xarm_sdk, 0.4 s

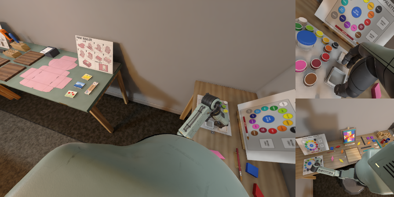R 572 -215 61, 0 0 -100, 21 -98 0, 63, tips 19 15 149, 31 97 150, 8 96 150, -13 48 79. Base. Camera 92 36 765, 49 29 -82, 51 -86 0
arm.set_servo_cartesian([572.0, -215.5, 61.2, 179.9, 0.1, 12.1])
arm.set_gripper_position(463)
arm.move_thumb(19.4, 15.0, 148.8)
arm.move_index(31.1, 97.2, 150.0)
arm.move_middle(8.0, 96.5, 150.0)
arm.move_ring(-13.3, 48.2, 79.3)
base.move(0.0, 0.0, 0.0)

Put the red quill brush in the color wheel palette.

arm.set_servo_cartesian([572.3, -215.5, 80.8, 180.0, 0.2, 12.1])
arm.set_gripper_position(462)
arm.move_thumb(19.5, 15.1, 148.8)
arm.move_index(31.1, 97.8, 150.0)
arm.move_middle(8.0, 96.4, 150.1)
arm.move_ring(-13.3, 48.1, 79.5)
